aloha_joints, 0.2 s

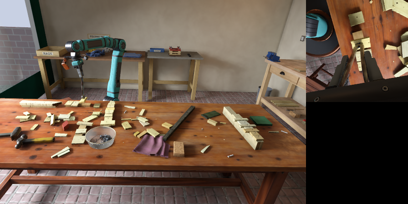R joints 30 -21 110 8 96 60, 390 -152 1046, 0 16 -99, 100 1 0, 29. Base. Camera 1882 379 1543, -90 3 -44, 2 100 4
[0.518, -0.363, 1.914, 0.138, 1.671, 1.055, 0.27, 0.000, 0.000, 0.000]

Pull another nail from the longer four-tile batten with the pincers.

[0.549, -0.352, 1.927, 0.178, 1.675, 1.029, 0.00, 0.000, 0.000, 0.000]
